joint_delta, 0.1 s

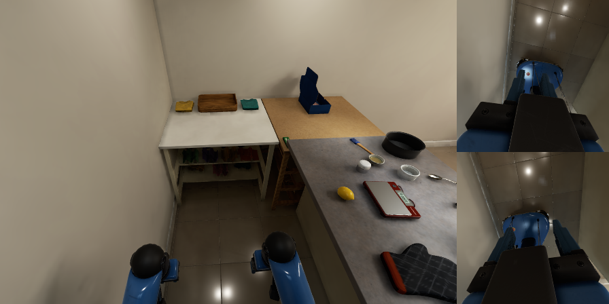R joints -13 -11 131 -2 -111 11, 369 -159 233, 16 0 -99, 0 -100 0, 74. L joints -12 -11 131 -2 -111 11, 369 161 233, 16 0 -99, 0 -100 0, 31. Torso joints 826. Base. Head -6 40. Camera 115 -8 962, 76 -8 -64, -10 -100 0

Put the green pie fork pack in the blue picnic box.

R500500501500500500500 L500500501500500500500 B537500499 E501500
